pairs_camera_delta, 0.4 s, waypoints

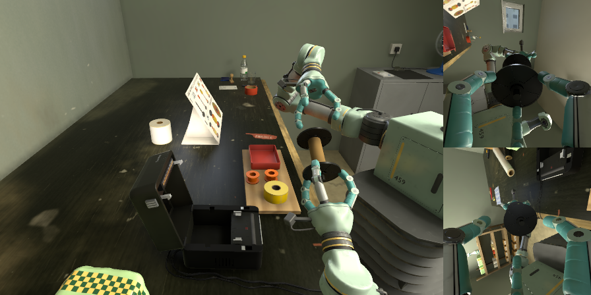R 258 -94 753, -14 85 -51, 59 49 64, 100, tips 0 -58 146, 50 29 147, -50 29 147. L 244 67 650, 4 -79 61, -53 -53 -66, 80, tips 0 48 146, 42 -24 146, -42 -24 146. Base. Camera 1456, -1 -88 -48

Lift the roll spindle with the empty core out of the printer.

R: position x=-7 y=+15 z=+7 rotation rx=-4.9 ry=-7.1 rz=-2.4 grip=+1 thumb thumb_x=+0 thumb_y=+0 thumb_z=+0 index index_x=+0 index_y=+0 index_z=+0 middle middle_x=+0 middle_y=+0 middle_z=+0 | L: position x=+0 y=+1 z=+0 rotation rx=+1.2 ry=-0.4 rz=-0.1 grip=-15 thumb thumb_x=+0 thumb_y=-30 thumb_z=-8 index index_x=-40 index_y=+21 index_z=-15 middle middle_x=+40 middle_y=+21 middle_z=-15 | base forward=+0 left=+0 turn_left=+0.0
